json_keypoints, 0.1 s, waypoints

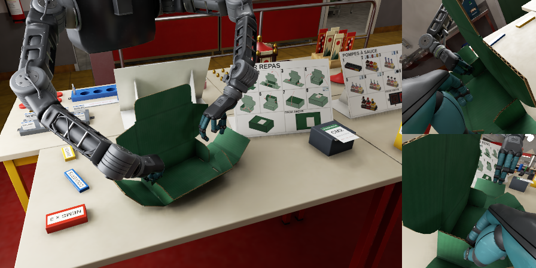R 520 -200 857, -39 9 -92, 4 100 8, 0, tips 11 42 123, 18 53 126, 1 53 125, -10 36 65. L 556 46 934, 0 -7 -100, 3 100 -7, 56, tips 15 -11 124, 23 -82 125, 6 -82 125, -10 -40 66. Base. Camera 1238 -548 1474, -67 53 -51, 63 77 -3
{"right": {"points": [567.2, -210.7, 966.4, 519.6, -209.7, 855.8, 520.4, -189.7, 857.5], "thumb": [10.6, 41.6, 123.5], "index": [18.5, 53.3, 125.7], "middle": [1.5, 53.5, 125.0], "ring": [-9.7, 35.8, 64.8]}, "left": {"points": [556.1, 54.6, 1053.7, 557.5, 83.7, 931.2, 555.3, 7.9, 936.8], "thumb": [14.7, -11.2, 124.0], "index": [23.4, -82.1, 124.9], "middle": [6.0, -82.2, 125.4], "ring": [-9.8, -40.3, 65.7]}, "base": [0.0, 0.0, 0.000]}

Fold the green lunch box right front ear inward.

{"right": {"points": [567.6, -210.4, 962.5, 518.6, -209.5, 852.5, 519.4, -189.6, 854.2], "thumb": [10.7, 72.0, 107.9], "index": [19.5, 37.2, 118.7], "middle": [4.8, 39.4, 117.7], "ring": [-9.8, 35.7, 64.8]}, "left": {"points": [556.0, 54.4, 1053.3, 557.4, 83.6, 931.0, 555.4, 8.2, 936.3], "thumb": [14.6, -10.6, 123.7], "index": [23.1, -81.4, 124.8], "middle": [6.9, -82.3, 125.6], "ring": [-9.8, -40.3, 64.9]}, "base": [-0.1, -0.2, 0.000]}
